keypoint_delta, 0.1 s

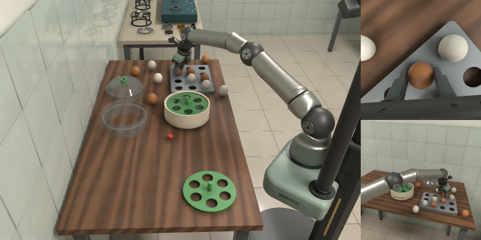R -11 832 1550, -23 96 15, 55 0 84, 43. Base. Camera 872, 0 60 80, 100 0 0

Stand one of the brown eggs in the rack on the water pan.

R500493500502500504498500496 B500500500
